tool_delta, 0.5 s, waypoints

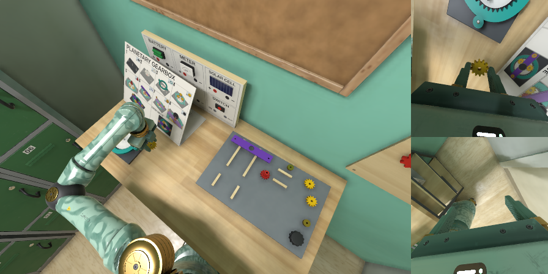R 497 590 -454, 0 100 0, 46 0 -89, 110. L -255 684 313, 1 100 -1, 38 0 92, 39. Camera 776, -4 89 45, 100 4 0

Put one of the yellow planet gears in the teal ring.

R500500500 L618491506500501499486
